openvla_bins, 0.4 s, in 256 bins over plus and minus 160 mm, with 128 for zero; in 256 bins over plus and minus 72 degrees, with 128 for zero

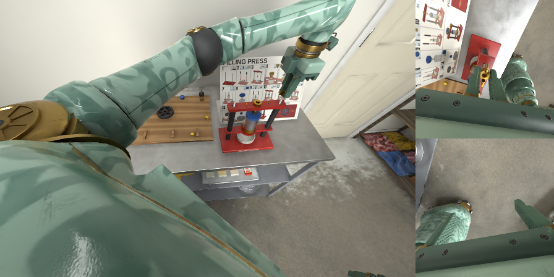R 526 484 436, 0 58 81, 77 52 -37, 110. L 264 -158 470, 1 58 81, 18 80 -57, 17. Base. Head 40 55. Camera 1358, 0 -58 -82

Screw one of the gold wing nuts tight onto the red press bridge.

128 128 128 128 128 128 255 129 132 134 128 128 128 15 128 128 128 128 128
